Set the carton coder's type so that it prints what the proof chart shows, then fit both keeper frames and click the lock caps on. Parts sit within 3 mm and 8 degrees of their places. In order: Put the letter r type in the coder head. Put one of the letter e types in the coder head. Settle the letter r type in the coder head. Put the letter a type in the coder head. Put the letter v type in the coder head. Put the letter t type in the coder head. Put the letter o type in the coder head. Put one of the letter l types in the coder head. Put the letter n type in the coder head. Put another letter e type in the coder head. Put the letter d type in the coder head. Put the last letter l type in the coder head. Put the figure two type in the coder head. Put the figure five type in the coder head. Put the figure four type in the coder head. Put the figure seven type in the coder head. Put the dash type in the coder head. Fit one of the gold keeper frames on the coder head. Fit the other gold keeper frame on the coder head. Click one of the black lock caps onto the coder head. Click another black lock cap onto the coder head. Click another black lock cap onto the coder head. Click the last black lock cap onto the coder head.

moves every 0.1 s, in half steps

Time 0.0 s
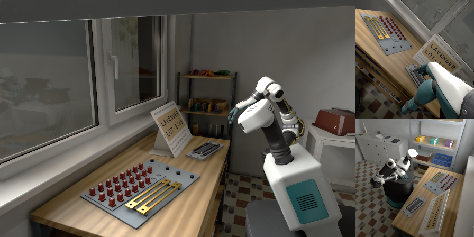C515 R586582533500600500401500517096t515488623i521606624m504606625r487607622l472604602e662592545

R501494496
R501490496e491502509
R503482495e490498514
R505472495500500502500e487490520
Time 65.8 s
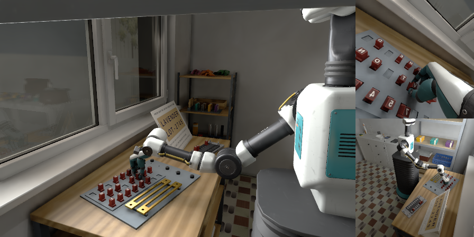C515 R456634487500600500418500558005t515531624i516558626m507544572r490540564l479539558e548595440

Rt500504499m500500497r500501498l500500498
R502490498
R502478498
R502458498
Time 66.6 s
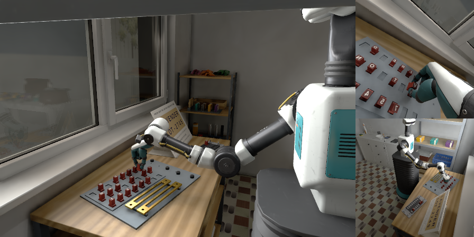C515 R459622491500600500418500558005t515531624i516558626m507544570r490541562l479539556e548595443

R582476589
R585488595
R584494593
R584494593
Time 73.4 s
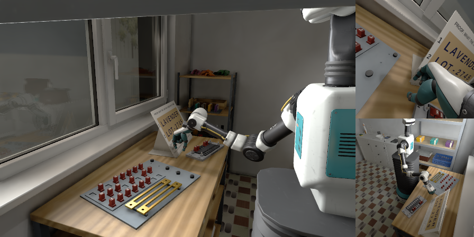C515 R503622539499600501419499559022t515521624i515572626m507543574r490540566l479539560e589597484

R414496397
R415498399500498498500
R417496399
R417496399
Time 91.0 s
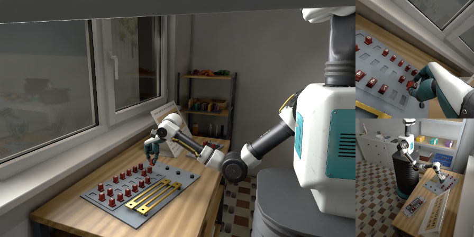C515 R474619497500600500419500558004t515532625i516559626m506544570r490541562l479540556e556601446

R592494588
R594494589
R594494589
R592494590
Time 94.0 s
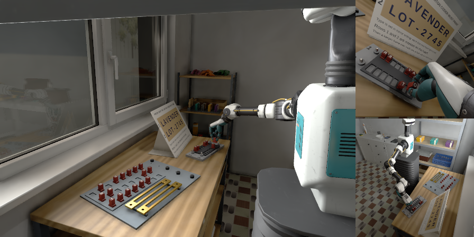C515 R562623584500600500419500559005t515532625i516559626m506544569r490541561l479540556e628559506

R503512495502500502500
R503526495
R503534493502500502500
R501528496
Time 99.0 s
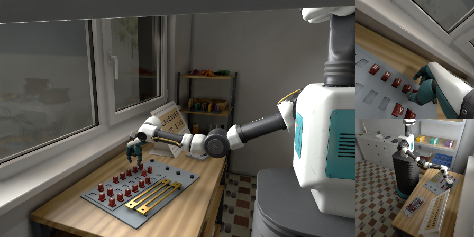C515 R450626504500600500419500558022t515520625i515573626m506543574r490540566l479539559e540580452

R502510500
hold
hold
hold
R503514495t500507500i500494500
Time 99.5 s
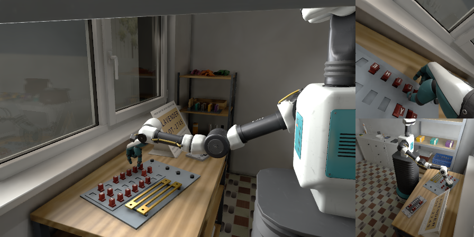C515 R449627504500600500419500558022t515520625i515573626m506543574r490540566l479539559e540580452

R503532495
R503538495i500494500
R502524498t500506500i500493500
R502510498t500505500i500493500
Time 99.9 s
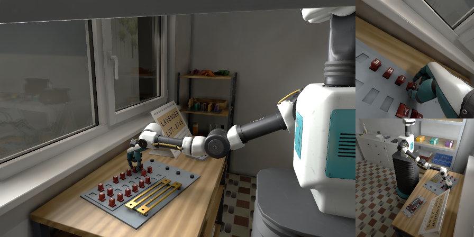C515 R450633504500600500419500558012t515528625i515566626m506543574r490540566l479539559e540581452

Rt500505500i500493500
Rt500506500i501493500
Rt500506500i501493500
Rt500503499i501495499
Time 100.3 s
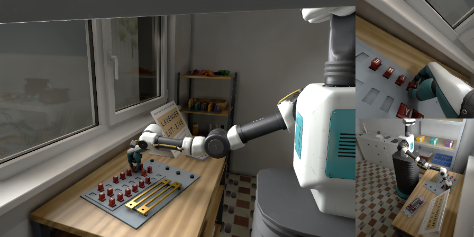C515 R450634504500600500419500558004t515532625i516560627m506543574r490540566l479539559e540581452

Rt500504498i501495498m500500498r500500498l500500498
Rm500500497r500500497
Rl500500498
Rm500500497r500501498l500501498
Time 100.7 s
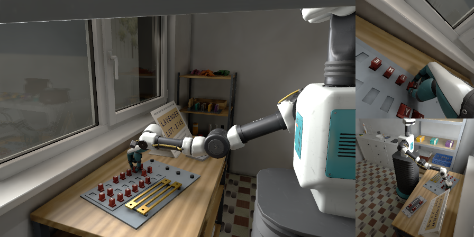C515 R450634504500600500419500558004t515532625i516559626m506543572r490540564l479539558e540581452

R502488498
R502476498
R504454499
R508432503500498500500
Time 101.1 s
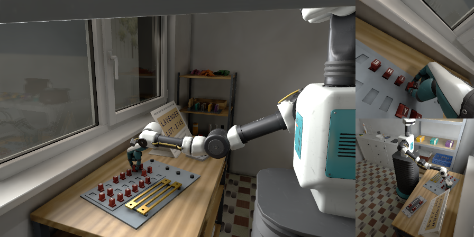C515 R450631504500600500419500558004t515532625i516559626m506543570r490541563l478540556e540581452

R529426518
R561436542
R590462564
R604480574
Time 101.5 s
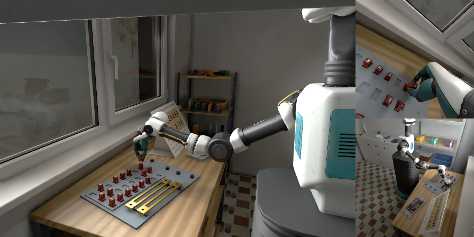C515 R459620511500600500418500558004t515532625i516559626m506543569r490541563l478540556e546587456

R608490577
R606492575500502500500t501504499r500500499
R606494577
R606494575
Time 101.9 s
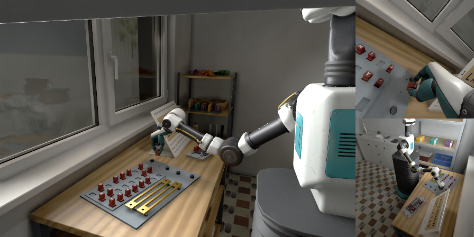C515 R479619525499600500419499558004t515532625i516559626m506543569r490541562l478540556e561595468

R608494577
R608492577
R608492577
R608494577
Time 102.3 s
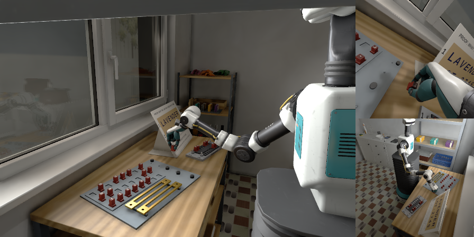C515 R499619540500600500419500558004t515532625i516559626m506543569r490541562l478540556e580596481

R608494577500502500500
R606494577
R606492577
R606492575
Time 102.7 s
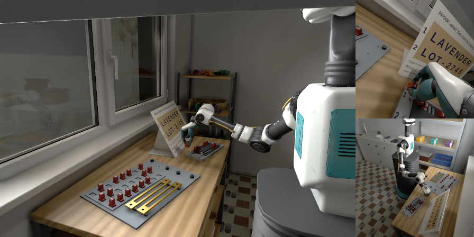C515 R519618555500600500419500559004t515532625i516559626m506543569r490541562l478540556e602589494

R608492575
R608494575
R608492577500502500500
R608492577
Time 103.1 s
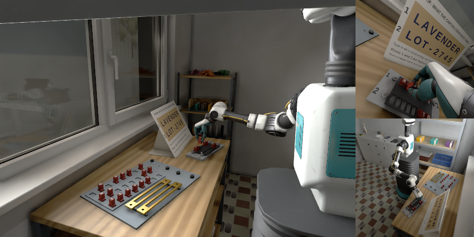C515 R539618569500600500419500559004t515532625i516559626m506543569r490541562l478540556e620574503

R606492575
R606494575
R595496567
R579502553
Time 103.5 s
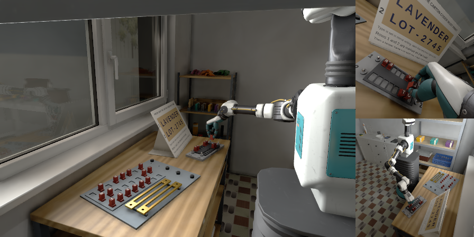C515 R558618584500600500420500559004t515532625i516559626m506543569r490541562l478540556e627560506

R551510531
R528518512
R510520501
R503514495
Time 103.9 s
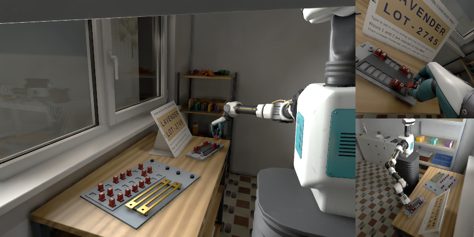C515 R565621589500600500420500559004t515532625i516559626m506543569r490541562l478540556e625562506

R501508494
hold
hold
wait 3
R501494494
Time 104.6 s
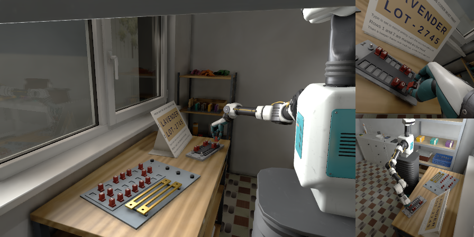C515 R565623589500600500420500559004t515532625i516559626m506543569r490541562l478540556e625563506

R501494492
hold
hold
hold
hold
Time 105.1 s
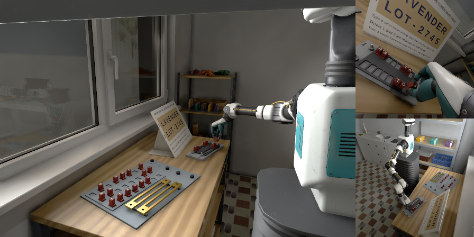C515 R565622588500600500420500559004t515532625i516559626m506543569r490541562l478540556e625563506

R501512496502500502500
R503528495
R503538495
R501530496
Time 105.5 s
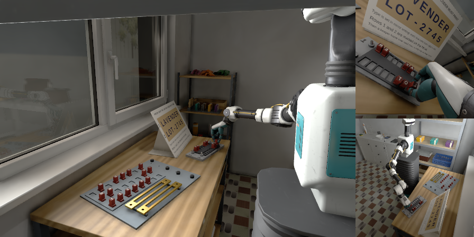C515 R565628588499600500420499559004t515532625i516559626m506543569r490541562l478540556e624566505

R501520496
R501514494
R501508494
R501506494
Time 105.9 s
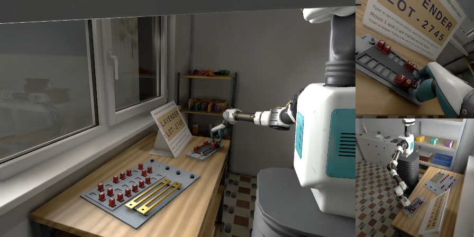C515 R565631588499600500420499559004t515532625i516559626m506543569r490541562l478540556e622569504

R501502496
R502500498
hold
hold
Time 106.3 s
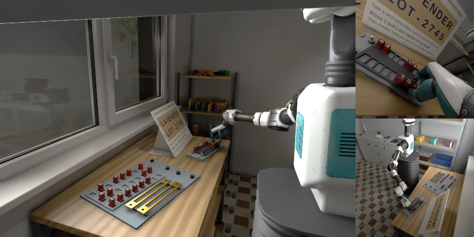C515 R565632589499600500420499559004t515532625i516559626m506543569r490541562l478540556e621570504

R501496494
hold
hold
hold
Rt501502499i500498499
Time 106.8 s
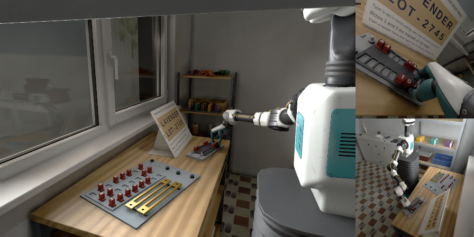C515 R565632588499600500420499559004t515532625i516559626m506543569r490541562l478540556e621570504

R501494496t500499500i500499500
Rt500498500i500502500
R501490496t500496500i500504500
R501480496t500490500i500512500m500500501r500500501l500500501
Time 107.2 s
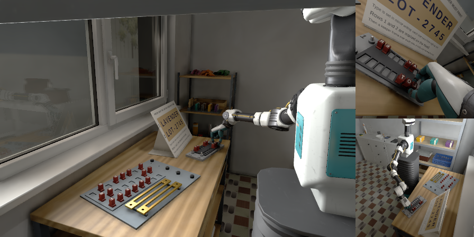C515 R565632588499600500420499559009t515529624i516562626m506543569r490541562l478540556e621570504

R499466494t500490500i499513500m500500502r500500502l500500502
R489450483t500494500i499509500
R475444469m500500502r500500502
R451454444m500500502r500500502l500500501
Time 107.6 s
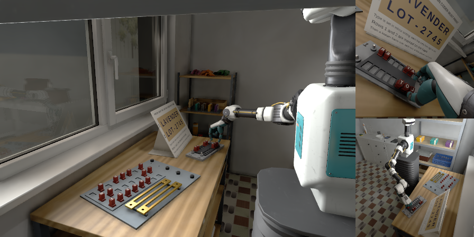C515 R562624586500600501420499559022t515521624i515573626m506543572r490541564l478540558e626564505

R430472423m500500502
R414488409500502502500m500500502
R412494408l501499501
R409498406
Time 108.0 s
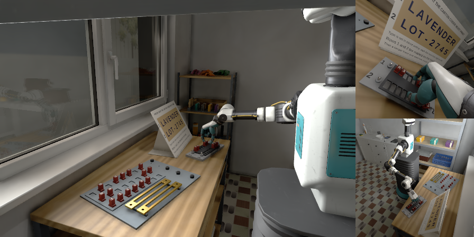C515 R546622570499600501420499560022t515521624i515573626m507543574r490541566l478540559e629562505

R412498408500502500500
R410496408
R410496408
R410496408498502500500
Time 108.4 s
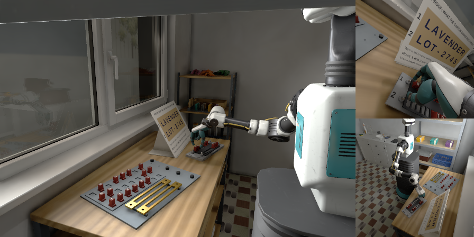C515 R529622553499600501421499561022t515521624i515573626m507543574r490541566l479539559e620581499

R410498408
R410496410
R410496408
R410496410500502498500
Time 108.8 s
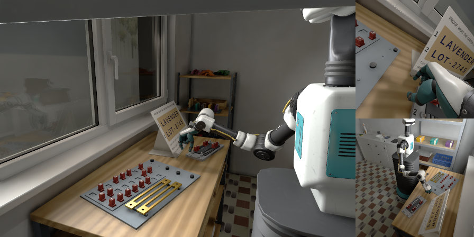C515 R512621537499600500421499562022t515521624i515573626m507543574r490541566l479539559e601597487

R410498408
R410496408
R412496410
R412496410502502500500
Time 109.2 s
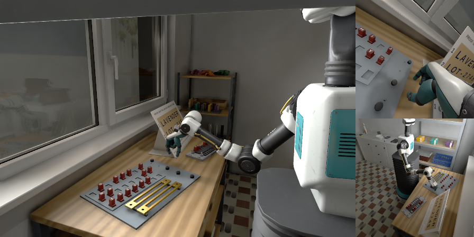C515 R495621520500600500422500563022t515521624i515573626m507543574r490541566l479539559e579605470

R412496410
R412496408500502500500
R412496410
R410496408500502500500
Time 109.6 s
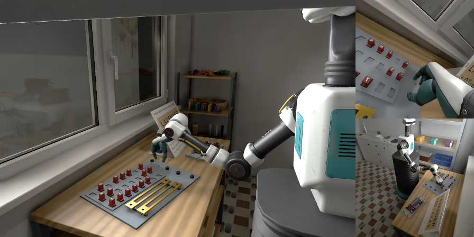C515 R478621504500600500423500564022t515521624i515573626m507543574r490541566l479539559e563604454

R412496410
R412496408
R412496410500502502500
R412496410
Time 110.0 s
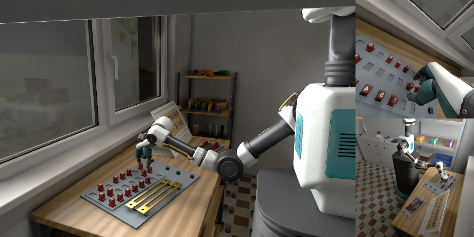C515 R461621488500600500424500565022t515521624i515573626m507543574r490541566l479539559e550597440

R417496415
R431496427
R448496445
R464496463
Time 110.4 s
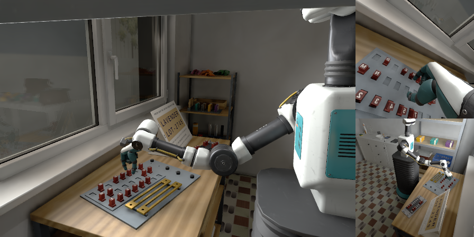C515 R448621475500600500424500565022t515521624i515573626m507543574r490541566l479539559e542588433

R478496475
R490496485500500500500
R497496492
hold
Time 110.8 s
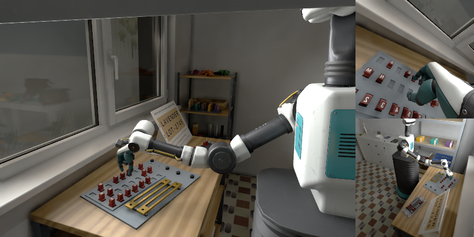C515 R446621473500600500424500565022t515521624i515573626m507543574r490541566l479539559e540586431

hold
hold
hold
R502498502
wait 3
B500501501
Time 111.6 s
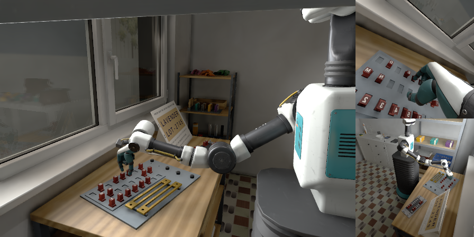C515 R446621473500600500424500565022t515521624i515573626m507543574r490541566l479539559e540586432

B503505510
B508512525
B511518535
B510517532
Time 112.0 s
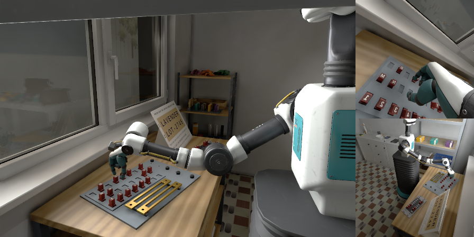C515 R438621462500600500420500560022t515521624i515573626m507543574r490541566l479539559e533586425

B506509518
hold
hold
hold
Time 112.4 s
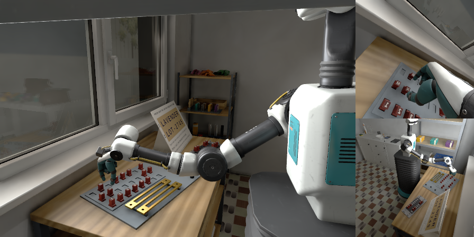C515 R432621454500600500418500558022t515521624i515573626m507543574r490541566l479539559e530586421

hold
hold
hold
hold
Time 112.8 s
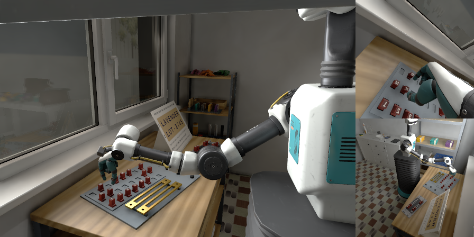C515 R433621454500600500418500558022t515521624i515573626m507543574r490541566l479539559e530586421

hold
hold
hold
hold
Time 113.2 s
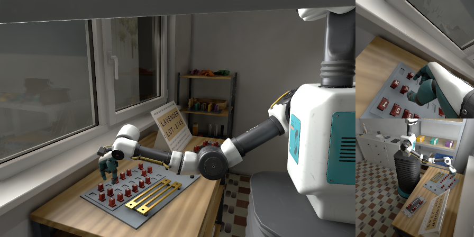C515 R433621455500600500418500558022t515521624i515573626m507543574r490541566l479539559e530586421

R502506498
R503514495
R504522497
R502520498
